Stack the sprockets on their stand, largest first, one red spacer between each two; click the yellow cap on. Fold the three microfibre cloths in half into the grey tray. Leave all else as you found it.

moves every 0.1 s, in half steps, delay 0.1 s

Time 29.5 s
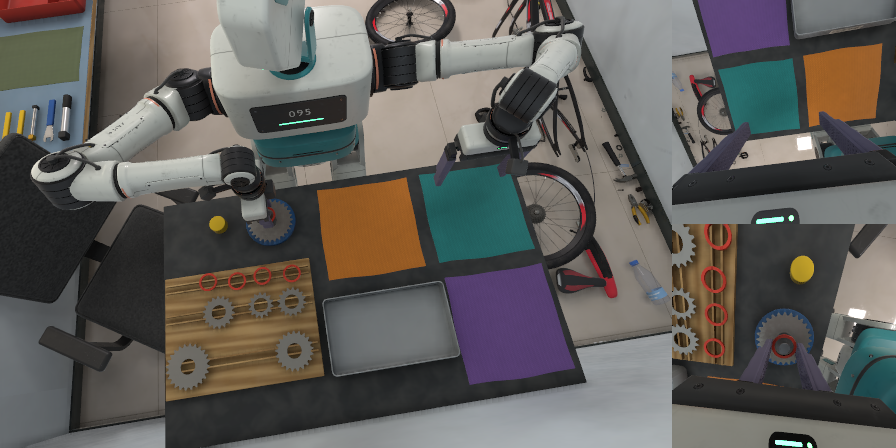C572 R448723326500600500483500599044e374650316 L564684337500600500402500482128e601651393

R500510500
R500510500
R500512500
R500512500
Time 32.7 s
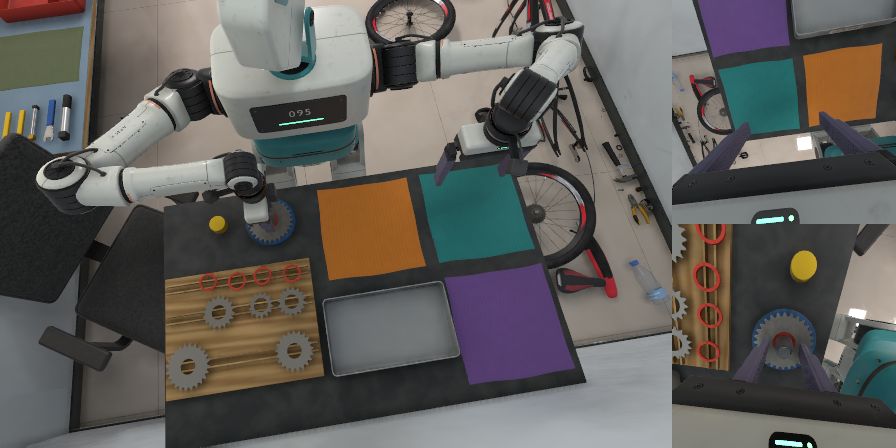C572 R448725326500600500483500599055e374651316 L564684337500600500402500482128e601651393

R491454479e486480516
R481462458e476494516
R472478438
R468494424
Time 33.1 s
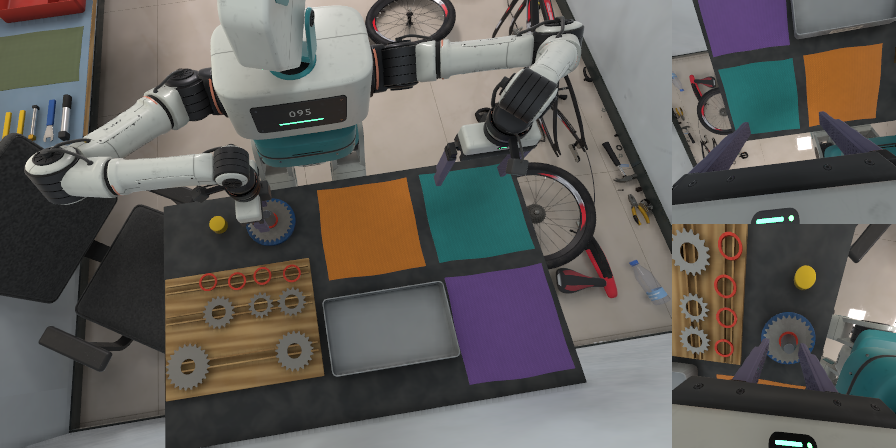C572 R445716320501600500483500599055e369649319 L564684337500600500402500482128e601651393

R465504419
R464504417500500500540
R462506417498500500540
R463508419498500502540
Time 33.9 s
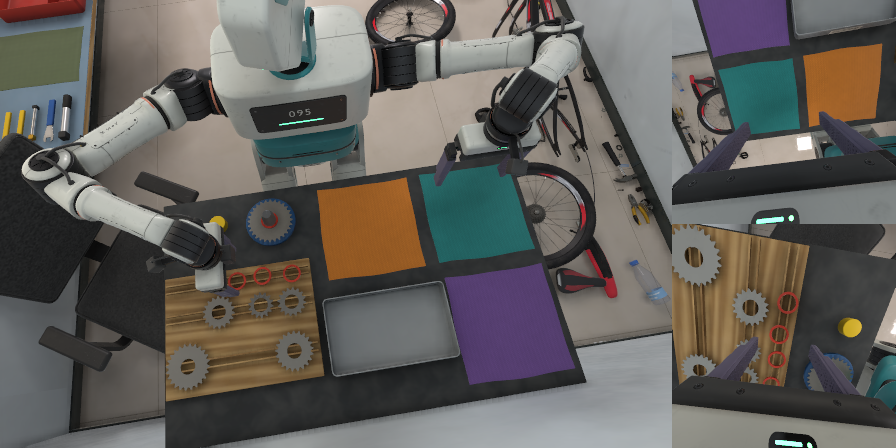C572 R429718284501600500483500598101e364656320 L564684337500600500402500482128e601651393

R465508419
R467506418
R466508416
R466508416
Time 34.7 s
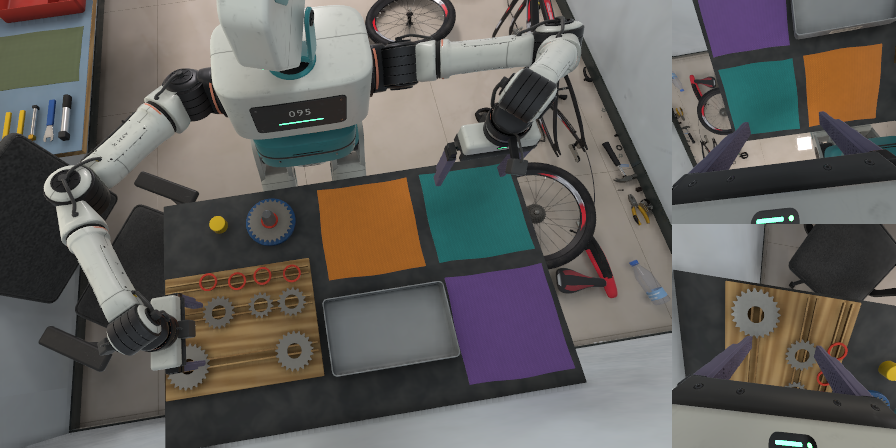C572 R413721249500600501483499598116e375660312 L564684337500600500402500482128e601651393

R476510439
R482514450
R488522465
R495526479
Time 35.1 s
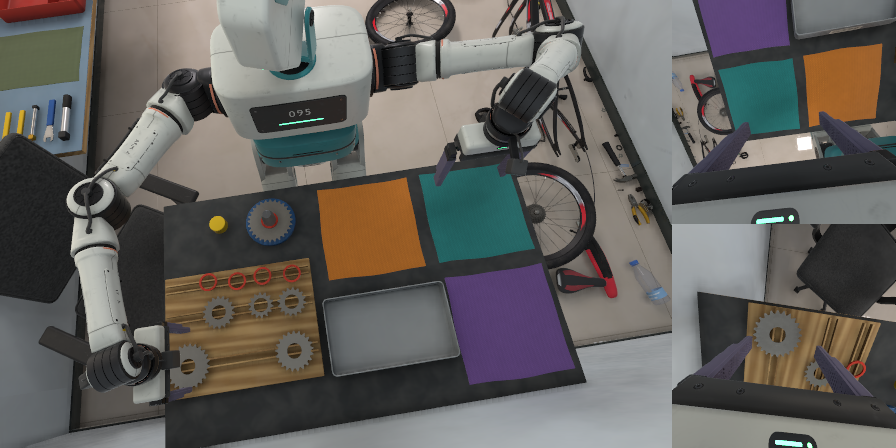C572 R407723237500600500483500599116e385663308 L564684337500600500402500482128e601651393

R496524488
R499518494500500500500
hold
R502502500
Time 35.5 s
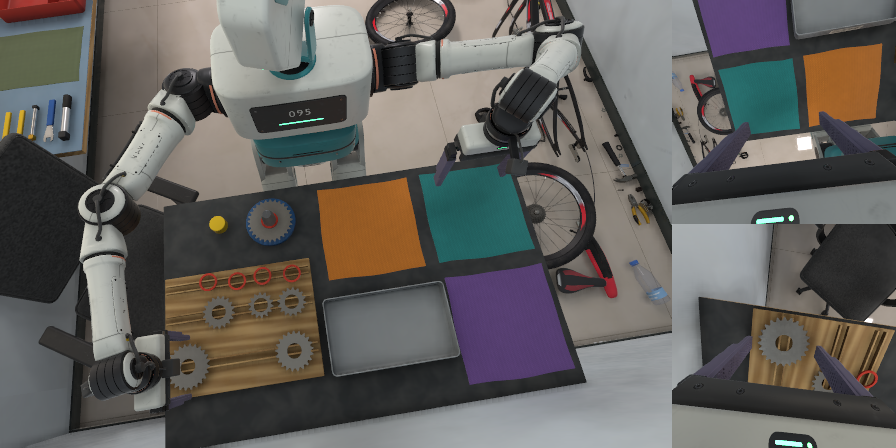C572 R407728235500600500483500598116e387665307 L564684337500600500402500482128e601651393

hold
hold
R500500500
hold
hold
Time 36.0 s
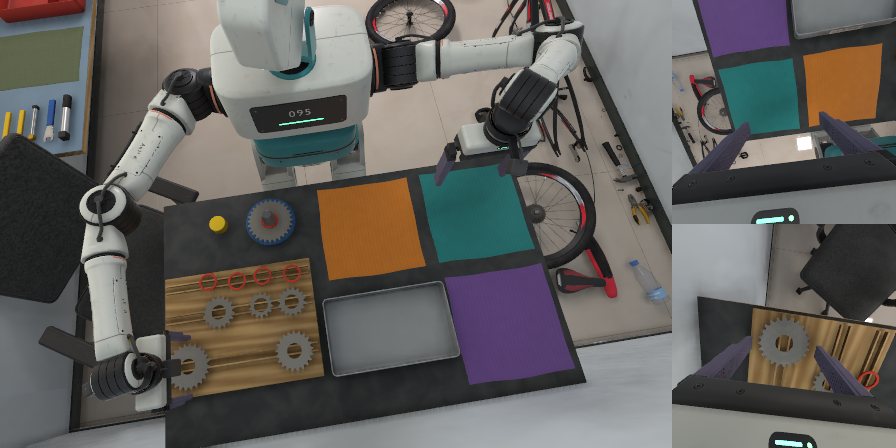C572 R407728235500600500483500598116e386665307 L564684337500600500402500482128e601651393

R500502500
R500506500
R500510500
R498510500
R498510500
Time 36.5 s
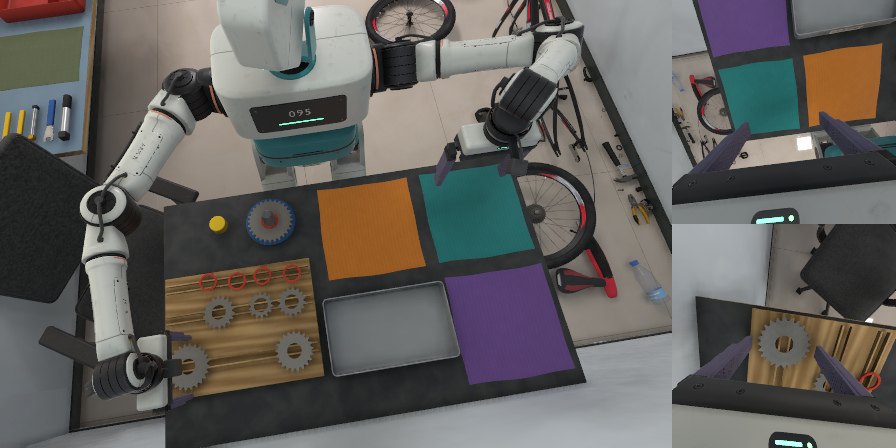C572 R407730235500600500483500598116e386666307 L564684337500600500402500482128e601651393

R500512500
R500512500
R500510500
R500506500
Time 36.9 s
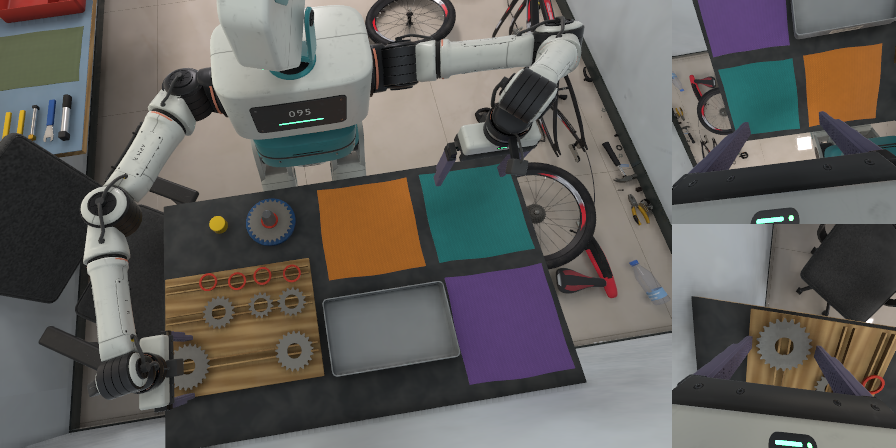C572 R406732235500600500483500598116e386667307 L564684337500600500402500482128e601651393

hold
hold
R500500500500500500474
hold
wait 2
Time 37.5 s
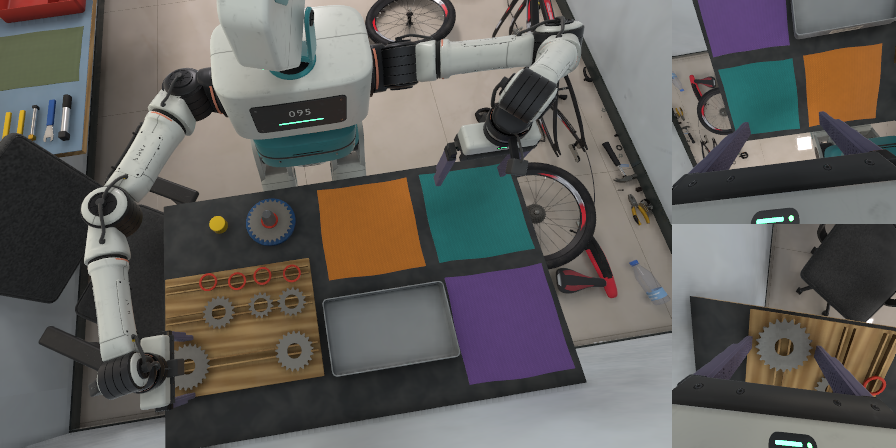C572 R406733235500600500483500598101e386667307 L564684337500600500402500482128e601651393

hold
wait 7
R500494500
R500484500
R500472502
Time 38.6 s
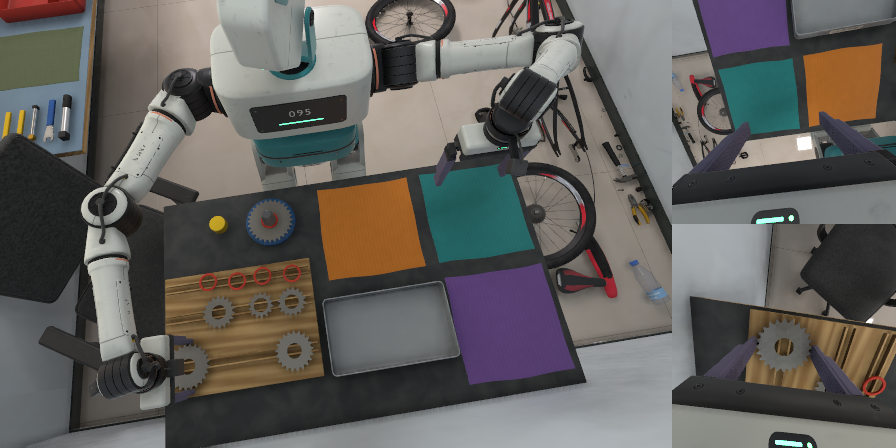C572 R406732235500600500483500598100e386667307 L564684337500600500402500482128e601651393

R503466508
R509464521
R516466536e466474516
R523476553500500500500e453478522
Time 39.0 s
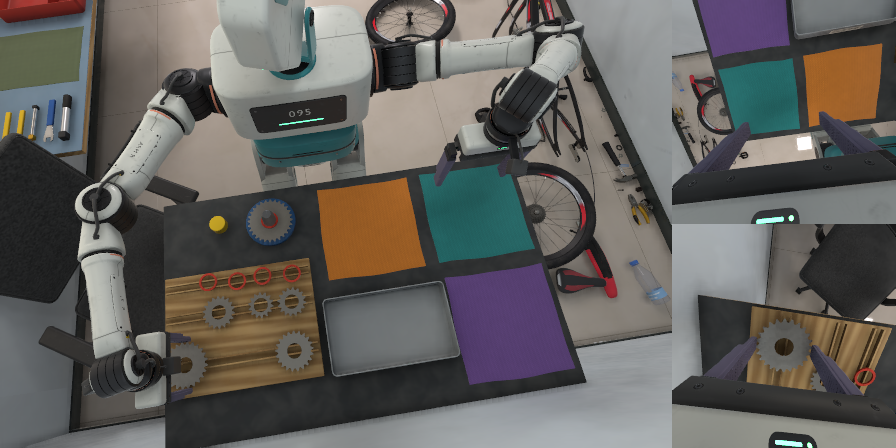C572 R408725238500600500483500598100e381662309 L564684337500600500402500482128e601651393

R527484567e449484524
R530488574
R535488579
R538488583
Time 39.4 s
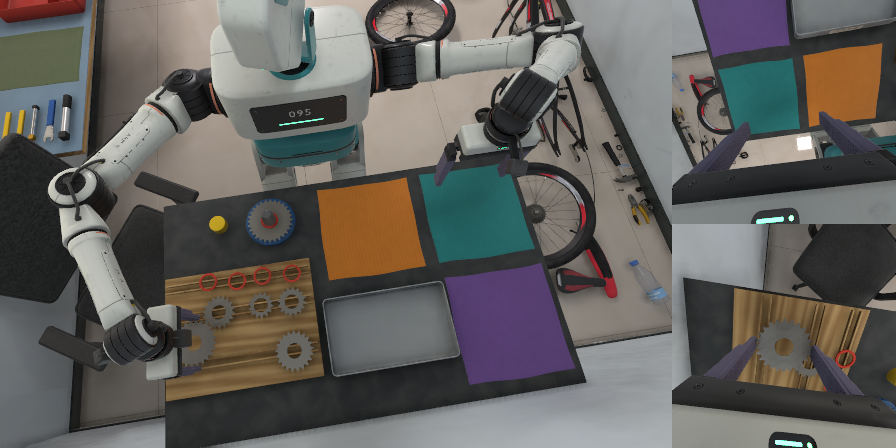C572 R414721253500600499483501598100e371659315 L564684337500600500402500482128e601651393

R536486583502500500500
R535488581
R535488581
R536488583
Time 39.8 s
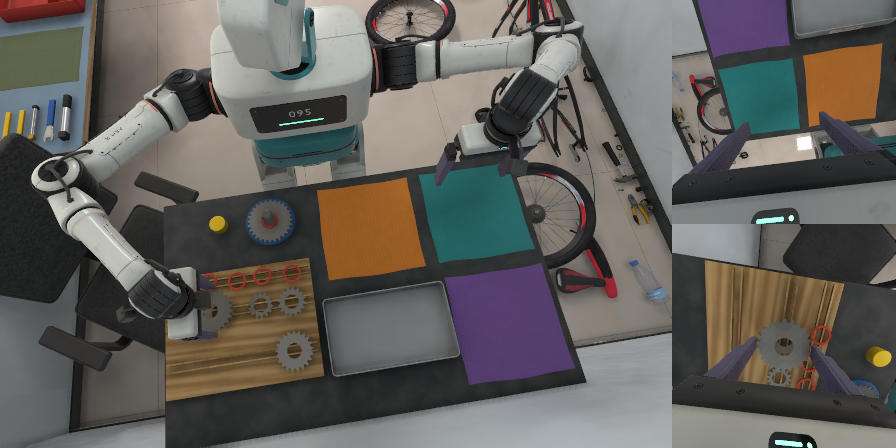C572 R422719270500600499483501598100e365657319 L564684337500600500402500482128e601651393

R538488583e490484512
R537486581
R537486581
R537488581
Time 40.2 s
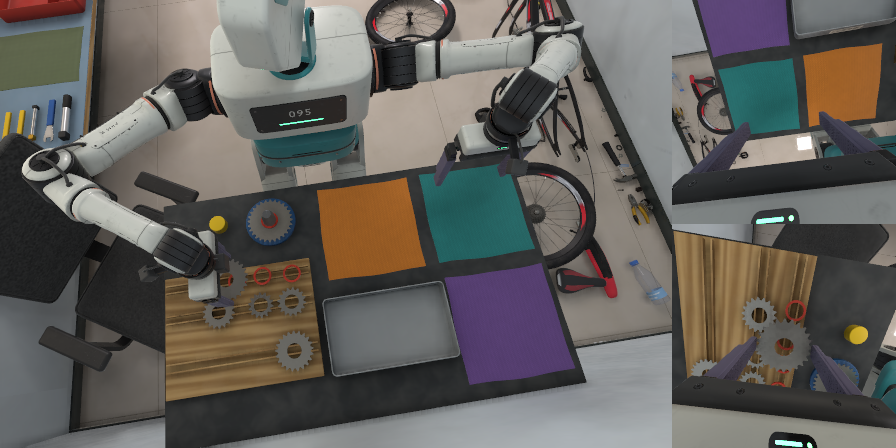C572 R431716288500600499483501598100e363654321 L564684337500600500402500482128e601651393

R537490581
R535492581
R535494581
R535498577e523476494
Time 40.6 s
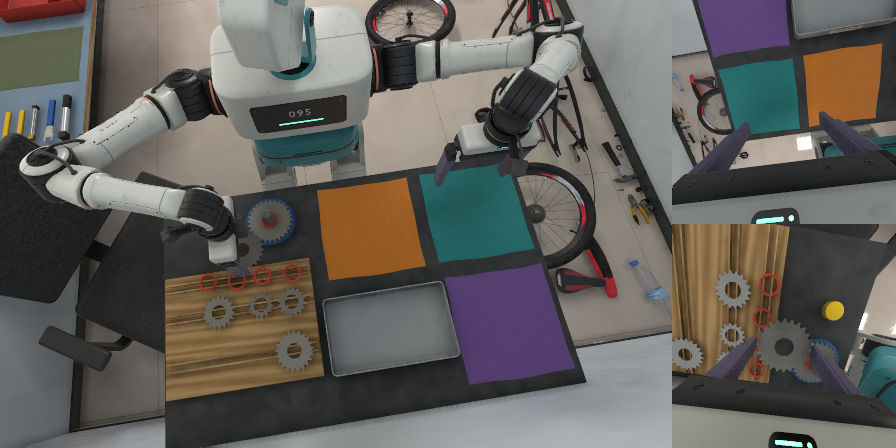C572 R439714306500600499483501598100e366651320 L564684337500600500402500482128e601651393

R532498572
R529498564
R525500553500500500500
R519508542
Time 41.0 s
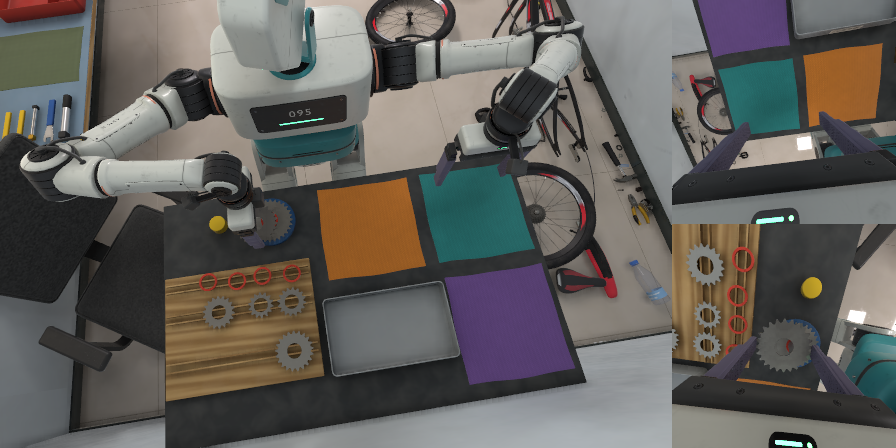C572 R445714321500600499483501598100e372647318 L564684337500600500402500482128e601651393

R513516530
R507518517
R503516506
hold
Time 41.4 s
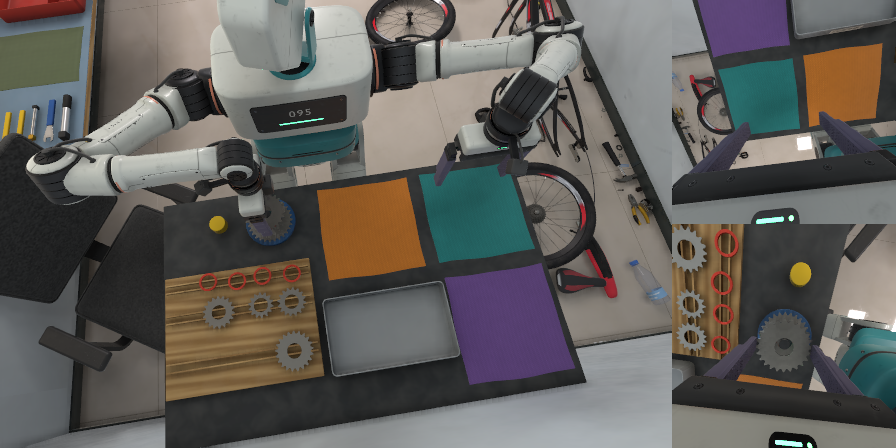C572 R448717326500600499483501598100e374647317 L564684337500600500402500482128e601651393

R500502500
hold
hold
R500500500
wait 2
R500500500
R500502500
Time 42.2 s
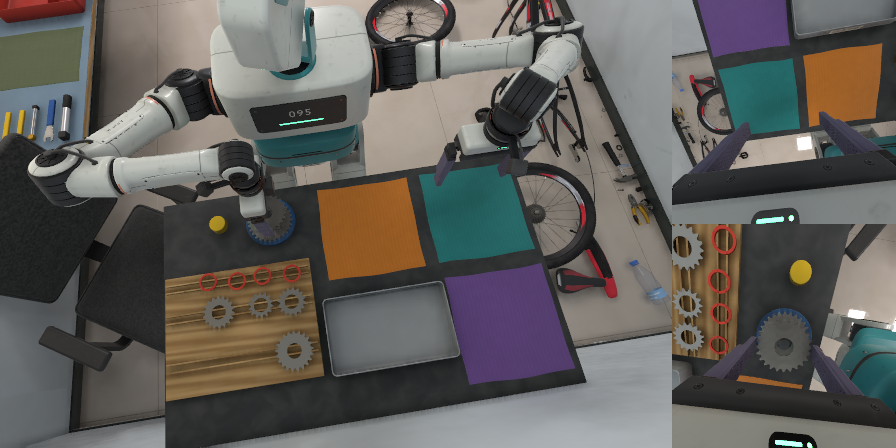C572 R448718326500600499483501598100e374647317 L564684337500600500402500482128e601651393

R500506500
R500510500
R500510498
R500510498
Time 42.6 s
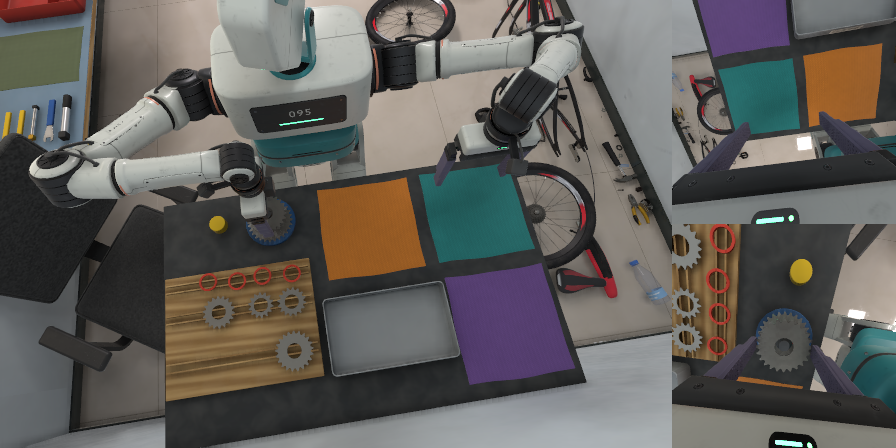C572 R448720326500600499483501598100e374648316 L564684337500600500402500482128e601651393

R500510500
R500510500
R500510500
R500512500
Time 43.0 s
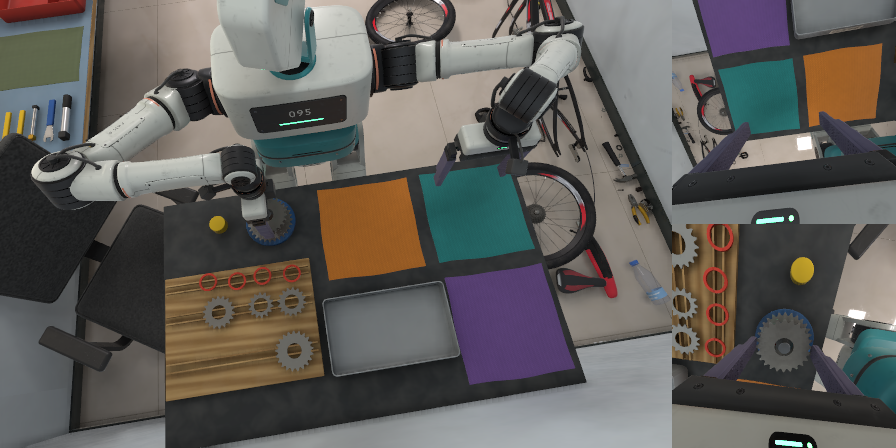C572 R448722326500600499483501598100e374649316 L564684337500600500402500482128e601651393

R500512500
R500512500
R500510500
R500510502
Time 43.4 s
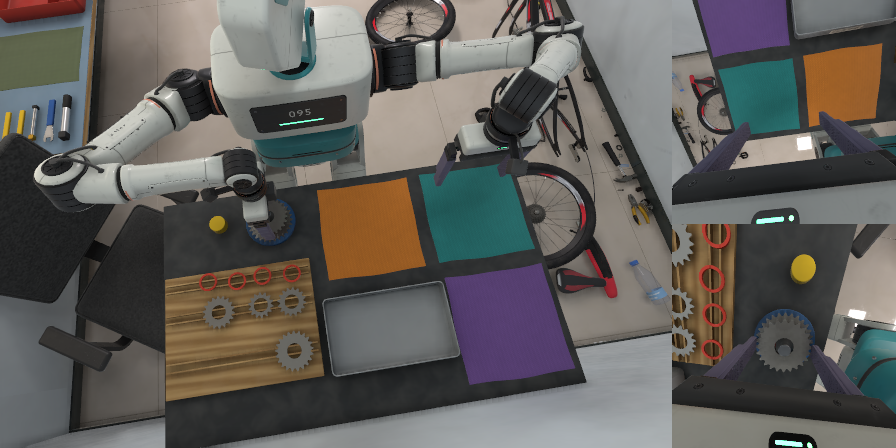C572 R448725326500600499483500598100e374651315 L564684337500600500402500482128e601651393

R500510502
R500510500
R500510498
R500512500
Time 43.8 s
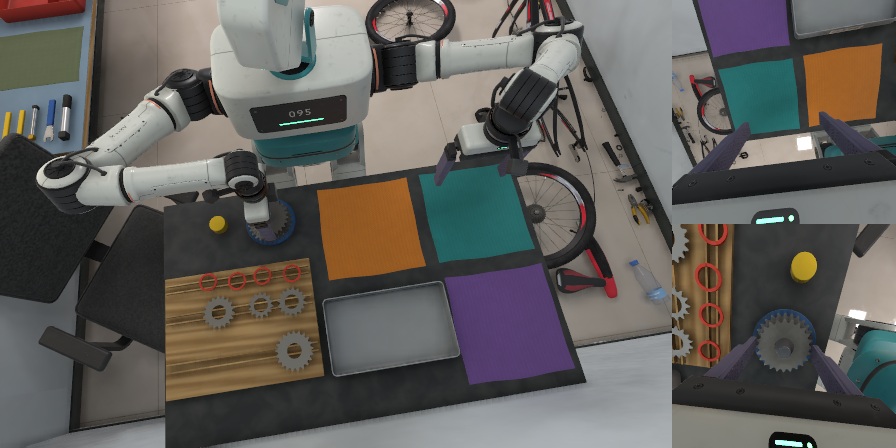C572 R448727326500600499483501598100e375652315 L564684337500600500402500482128e601651393

R500512500
R500510500
R500510500
R500510500
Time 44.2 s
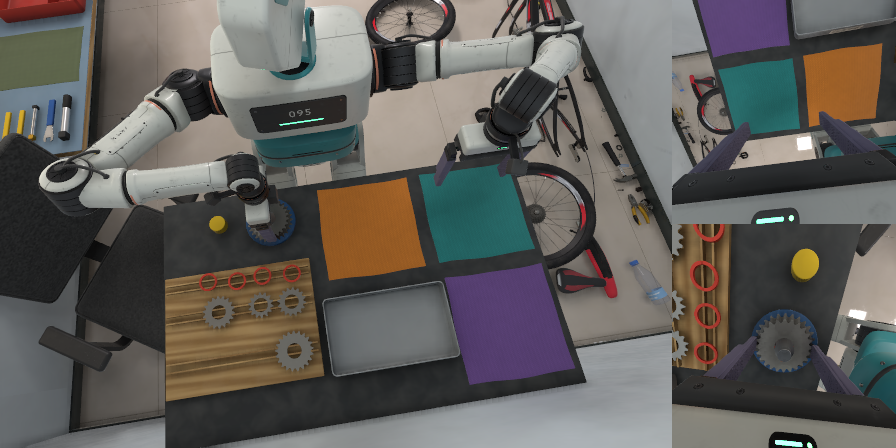C572 R448730326500600499483501598100e375653314 L564684337500600500402500482128e601651393

R500508500
R500506500
R500504500
hold
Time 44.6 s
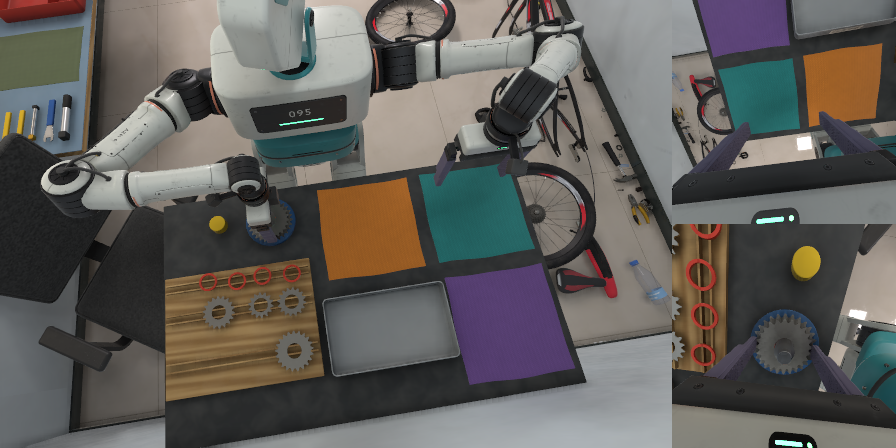C572 R448731326500600500483500598100e375654314 L564684337500600500402500482128e601651393

hold
R500502500500500500512
hold
hold
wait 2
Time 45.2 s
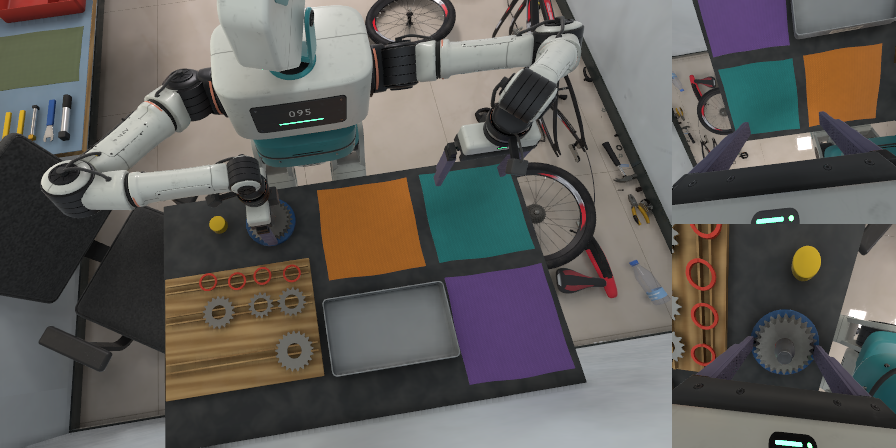C572 R448731326500600500483500598112e375654314 L564684337500600500402500482128e601651393

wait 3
R500492500e499486504
R500480500e499482506
R500462500
R498450498
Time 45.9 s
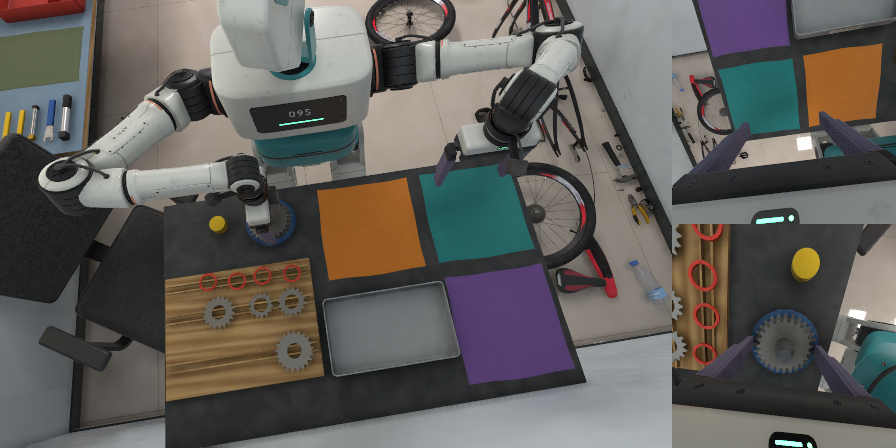C572 R448728326500600500483500598112e375651315 L564684337500600500402500482128e601651393

R494440487
R487440472
R478462449
R470490430500500500460
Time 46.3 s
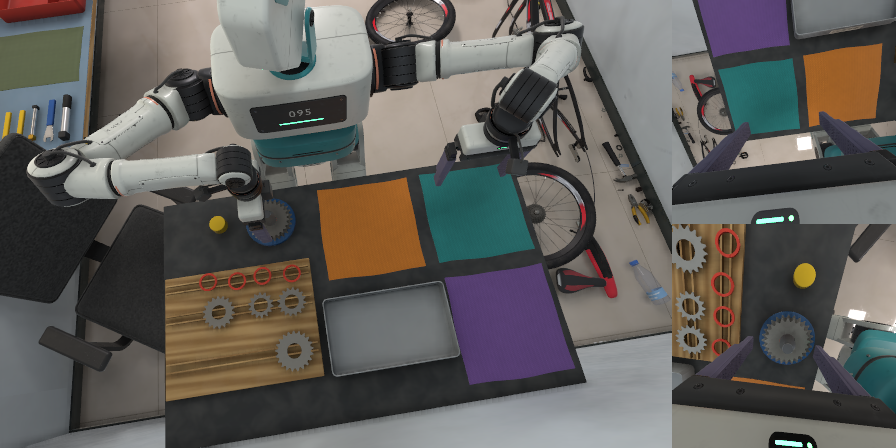C572 R446716322500600499482501598112e370649318 L564684337500600500402500482128e601651393

R467506422500500500460
R467510422500500500460e477516510
R467514422
R467518422
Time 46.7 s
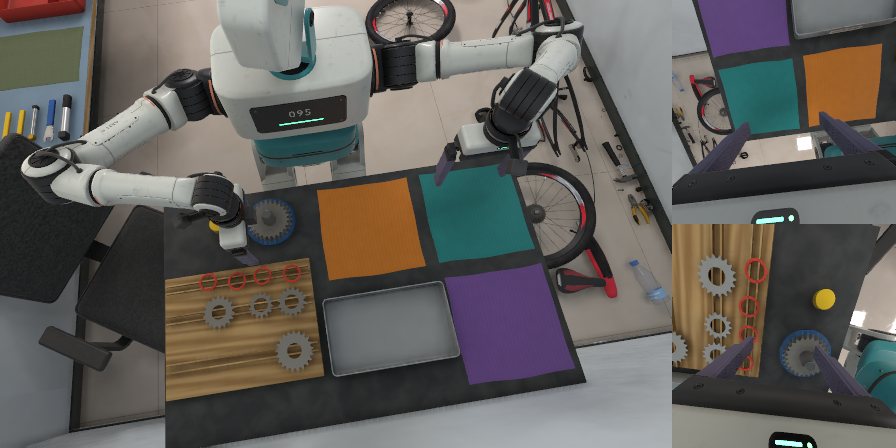C572 R439717305500600500482500598107e365653320 L564684337500600500402500482128e601651393

R468522424498500500460
R468524428498500500481
R477530445
R486536462
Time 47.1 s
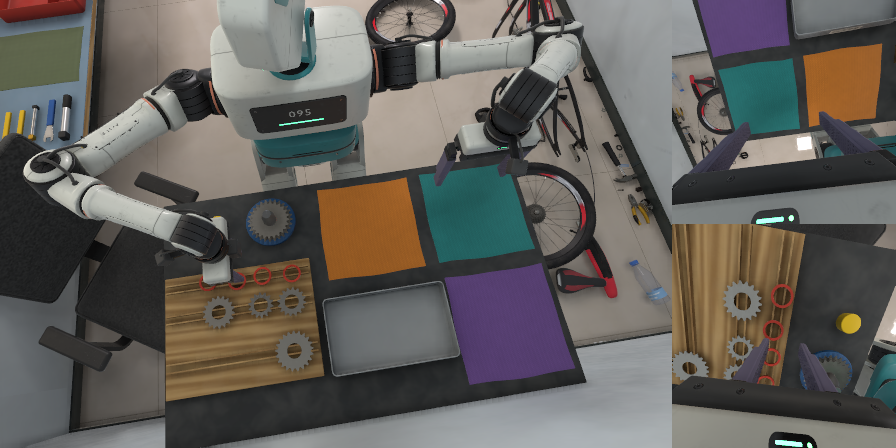C572 R431722289500600500482500598055e363658320 L564684337500600500402500482128e601651393

R493532481
R497524494
R500512498
hold
